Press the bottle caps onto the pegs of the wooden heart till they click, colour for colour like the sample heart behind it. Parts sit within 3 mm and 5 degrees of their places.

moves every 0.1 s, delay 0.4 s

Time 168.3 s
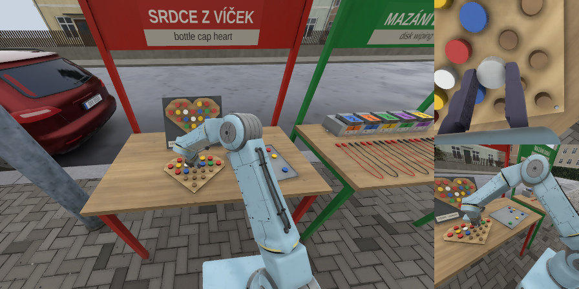C539 R472652390522594526577500436030e516557334

hold
R500508500
R500516499
R500517499
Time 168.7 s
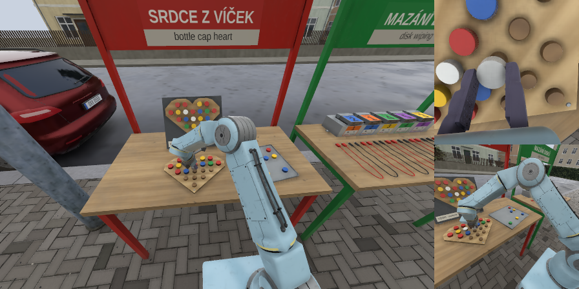C539 R469654390522594526577500436030e512560335

R500512500
R501511500
R500512500
R500511500500499500500
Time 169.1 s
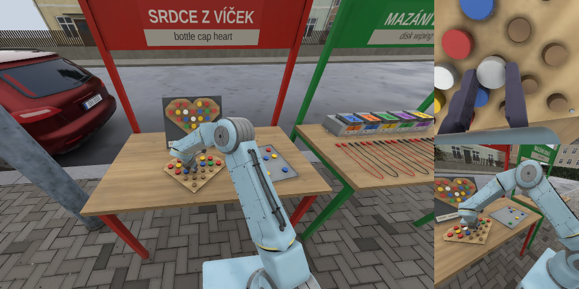C539 R469658389522594526577500436030e512562336

R500514500
R500515500
R500513500
R500508500
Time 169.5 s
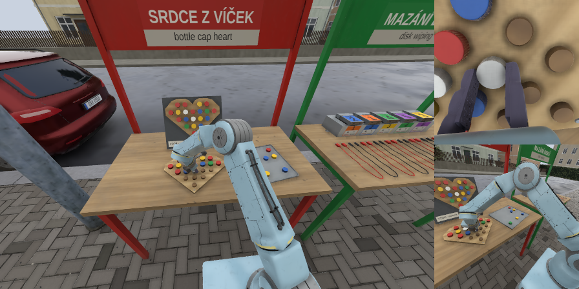C539 R469661390522594527577500436030e510564338

R500503500
R500501500
hold
hold
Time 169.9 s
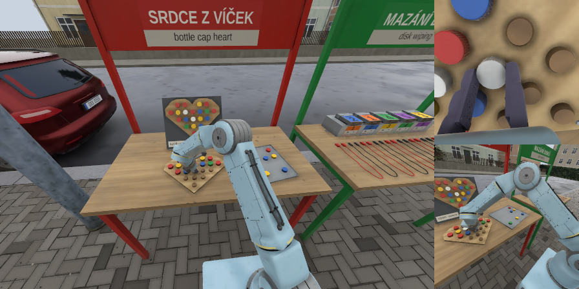C539 R469662390521594528577502436030e510564338

R500501500499500499511
hold
hold
hold
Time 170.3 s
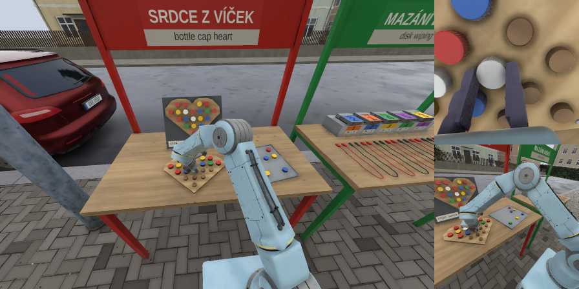C539 R469661390521594527577501436030e510563338

R500496500
R501488499
R507481499
R515480498
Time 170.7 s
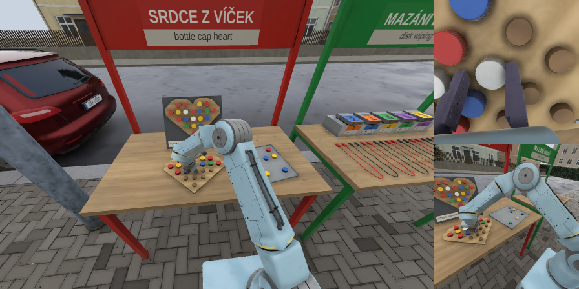C539 R469662390522594526577500436041e510564338

R527482499
R540487498500501500500
R548492498500502500500
R552495498e534484493
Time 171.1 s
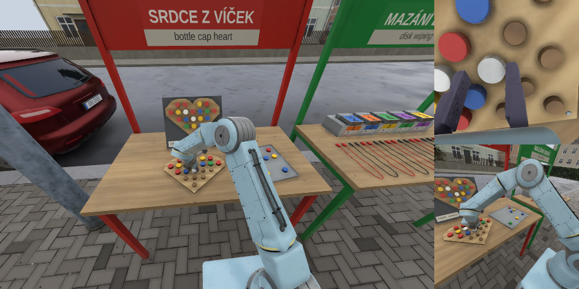C539 R471656389522594527577500436041e512561336

R552497498499501500500e534486494
R553499498499501500500
R551499498500502500500
R551499498
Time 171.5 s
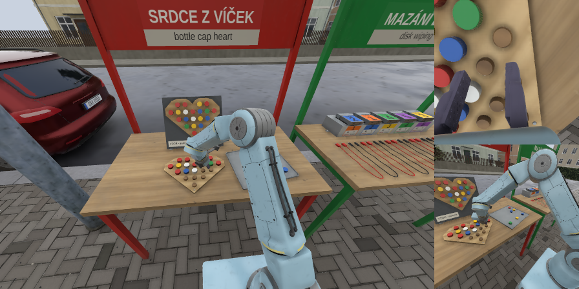C539 R489651389523594527576500435041e522553332

R551499498500501500500
R552500497499501500500
R552500498
R550501498500501500500
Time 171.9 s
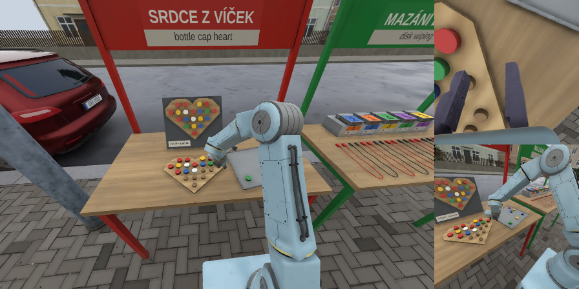C539 R511650388523594526575500434041e536547329

R551501498500502500500
R551500498
R552501498500501500500
R551502498500501500500
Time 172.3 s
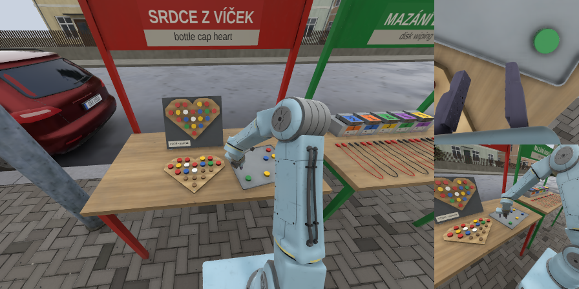C539 R534650387523594525574500433041e547544325

R548504498500502500500
R541506498
R530508499
R520511499e514507504
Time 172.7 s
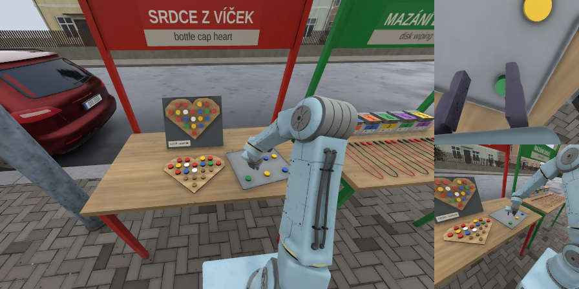C539 R556651387524594525573500432041e557542321

R510510500e509506504
Re502503502
hold
hold
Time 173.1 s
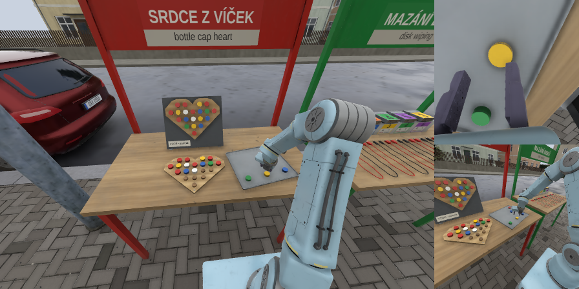C539 R572654386524594525572500431041e565543320

hold
R501508499
R501516498
R500518499
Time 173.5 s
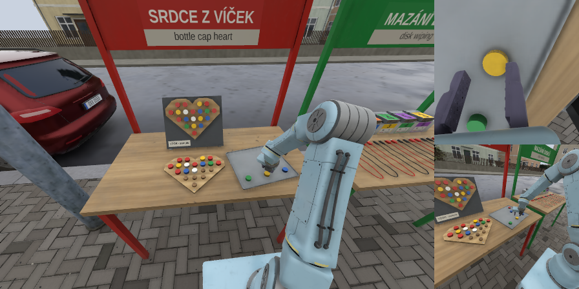C539 R574655386524594525572500431041e568545321

R500513499
R499509500
R498506502
hold
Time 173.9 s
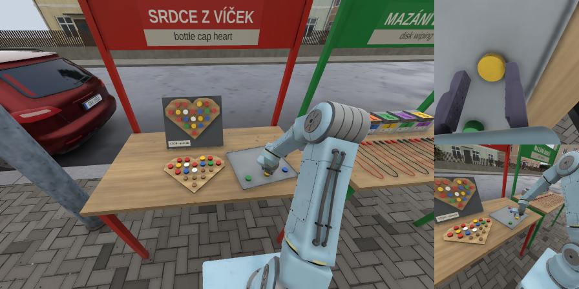C539 R574660386524594524572500431041e567546323

hold
hold
R500500500500500500460
hold
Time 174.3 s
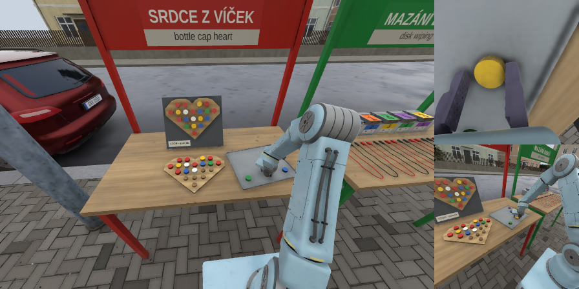C539 R574663386524594525572500431041e566548326

hold
hold
hold
hold
R500496500
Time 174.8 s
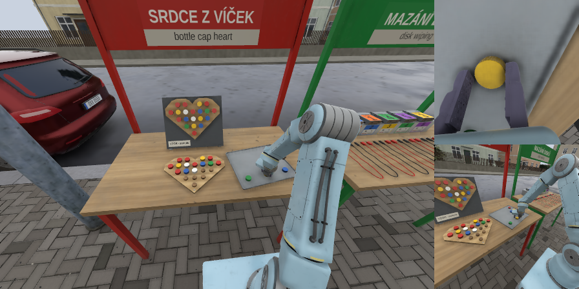C539 R574663386524594525572500431033e566548327

R500488500
R496481500
R487478501
R474480502
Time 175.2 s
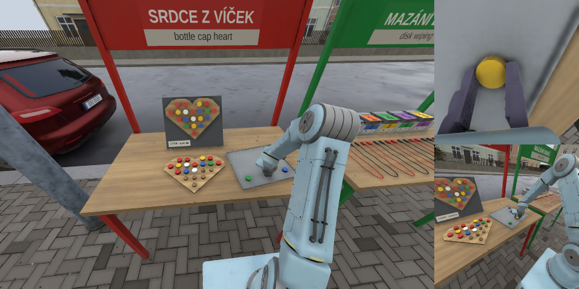C539 R574663386524594525572500431030e566548327

R462483503499499500500
R454488503
R450492503500499500500
R449496503501498500500
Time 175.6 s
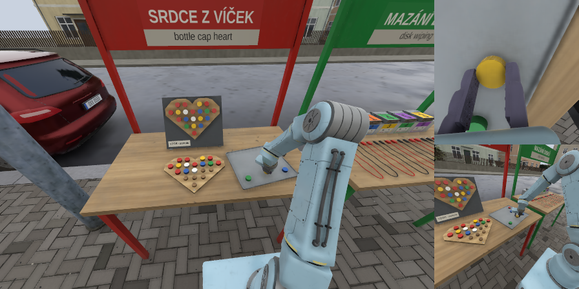C539 R571656386524594525572500431030e566545322

R449498504
R448499504500499500500
R449500504500499500500
R449500503500498500500
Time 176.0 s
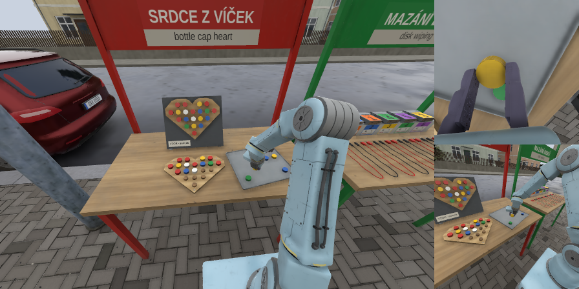C539 R553651387524594524573499431030e557542322

R449500503
R449500504500499500500
R449501504500498500500e477511511
R448501503e476512512
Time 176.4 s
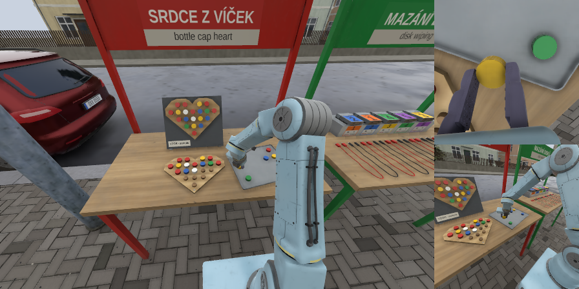C539 R530650388523594525574500433030e546544325

R448501503
R452502503501499500500
R458504503501498500500
R468505502
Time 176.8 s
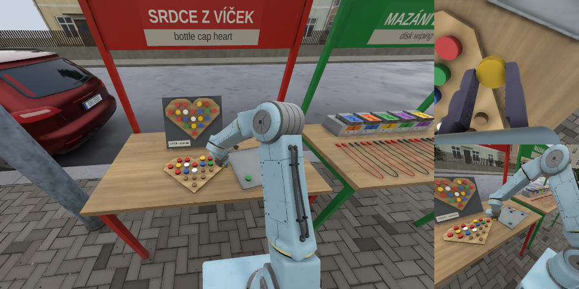C539 R508650390523594525576499435030e535548329

R479508502
R489507501
R496504501
R499500500
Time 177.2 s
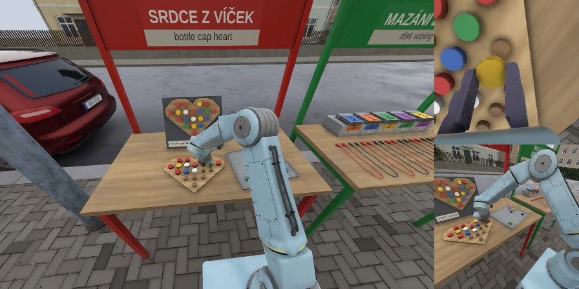C539 R487651391522594526577500436030e524554333

hold
hold
R500507499
R500515499
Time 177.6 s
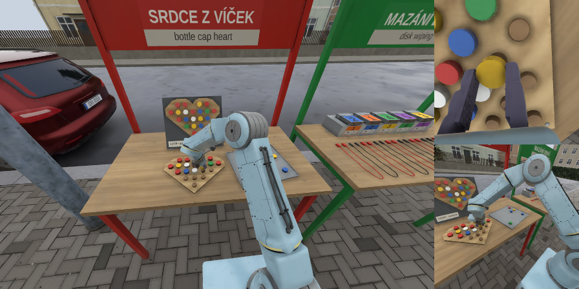C539 R481654391522594526577500436030e519557335

R500516499
R500513500
R500511500
R500512500
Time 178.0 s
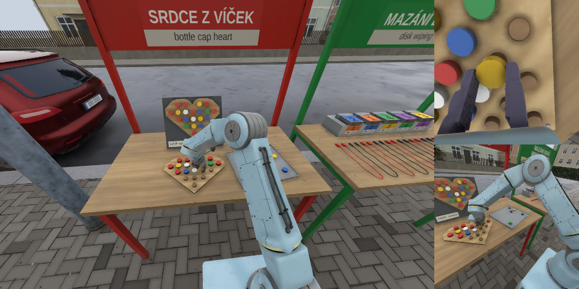C539 R481656391522594527577500436030e519557335

R500512500
R500513500
R500514500
R500512499
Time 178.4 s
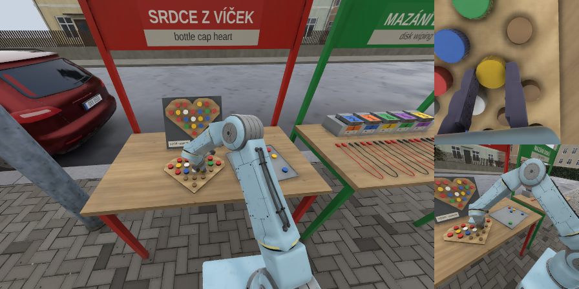C539 R481662391522594527577500436030e518560337

R500507499
R500502500
R500501500
hold
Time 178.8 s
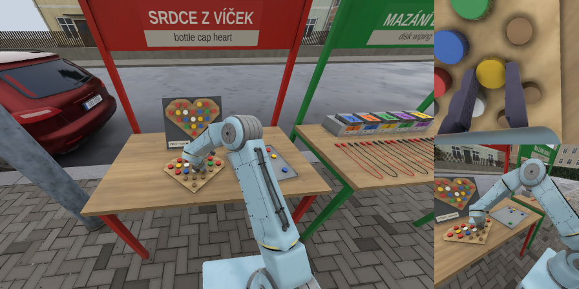C538 R481662391522593528577502436030e517560338

hold
R500501499499499499511
hold
hold
R500500500499500500500
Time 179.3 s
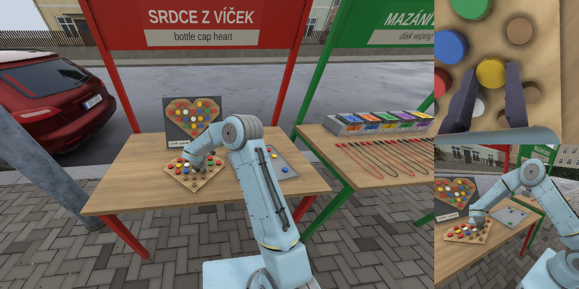C539 R481662391522594527577501436030e517560338

R500495500
R501488499
R507482500
R515480503
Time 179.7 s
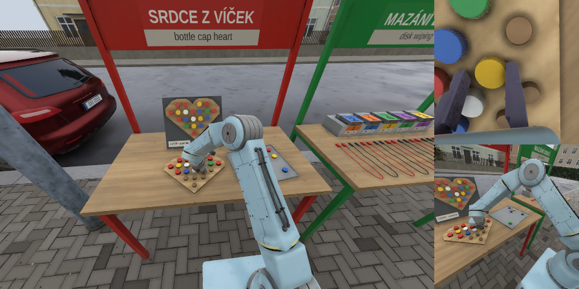C539 R481662391522594527577500437041e517560338

R527482507
R537487511
R546491513e532492499
R550495514
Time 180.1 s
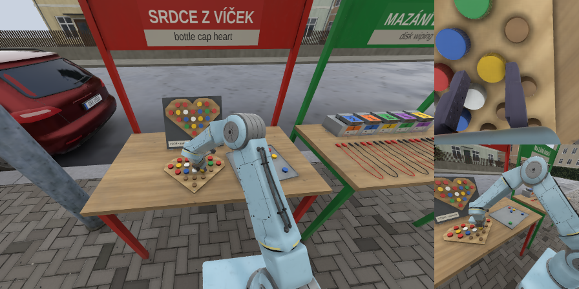C539 R482658390522594526577500437041e519558336

R550498514
R549499514
R550499514
R550499514
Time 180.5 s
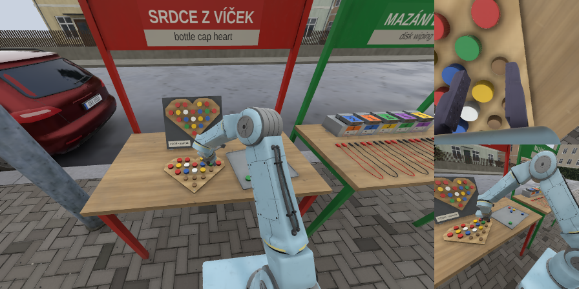C539 R497651395522594526577500437041e530553334

R549500514
R549500514499500500500
R549500514
R549500514
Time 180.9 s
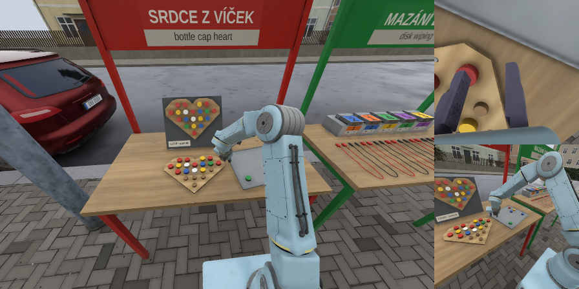C539 R519650401522594526577500437041e542551334

R549501513
R549502514
R549502514
R549502514e531513502
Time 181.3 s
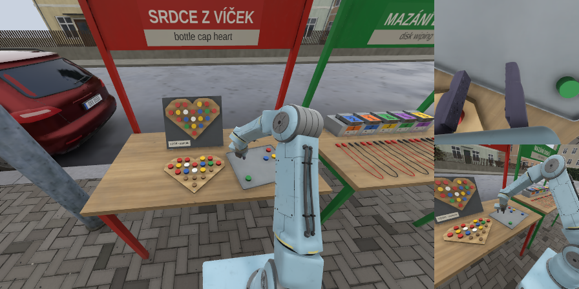C539 R540650407522594526577499437041e554552334

R545503513e529514502
R540505511e523514503
R529508509e515512504
R519512506
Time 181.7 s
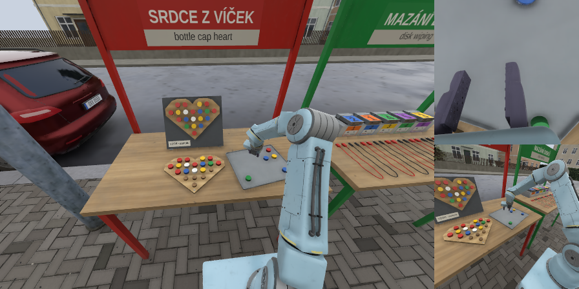C539 R562651414522594526577499437041e565556335

R510510503
hold
R500501500
hold
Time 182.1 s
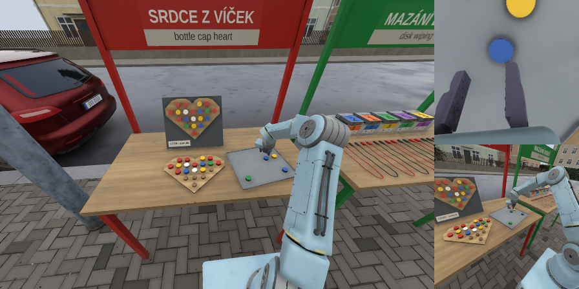C539 R579653419522594526577499437041e575562336

hold
R500507498
R500515497
R500517498
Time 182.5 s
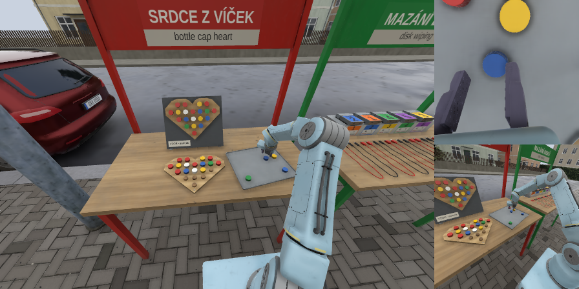C539 R581656419522594526577499437041e577564337

R500513499
R499509500
R498506502
hold
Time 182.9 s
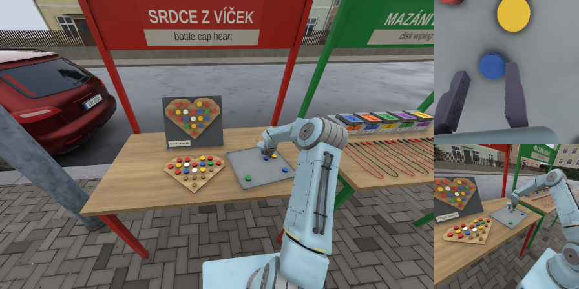C539 R581659419522594526577499437041e577565338

hold
hold
hold
R500500500500500501460
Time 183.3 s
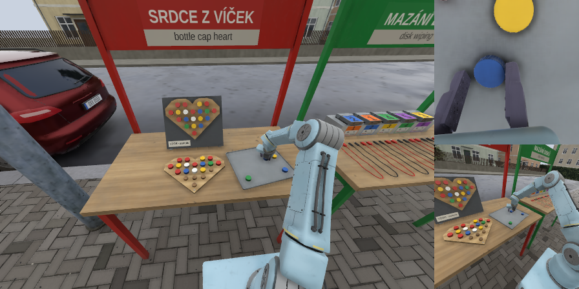C539 R581663419522594526577499437041e576567340

hold
hold
hold
hold
hold
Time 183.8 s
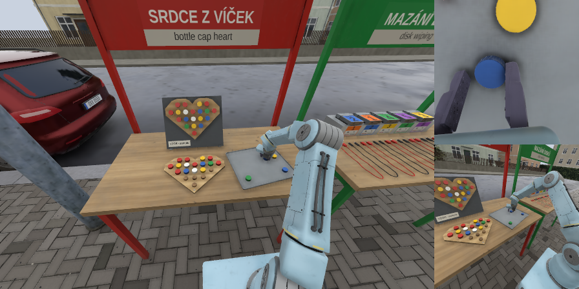C539 R581663419522594526577500437040e577567340

R500499500
R500492500
R499484500
R492479497
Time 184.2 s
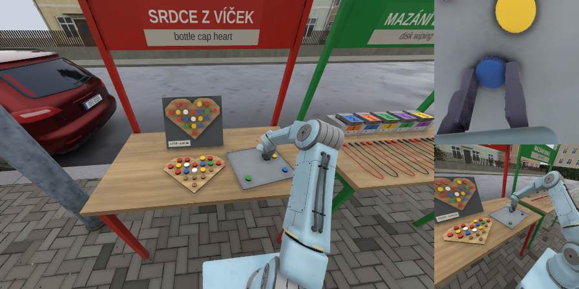C539 R581663419522594526577500437031e577567340

R482479495
R469482491
R459485487
R454490486
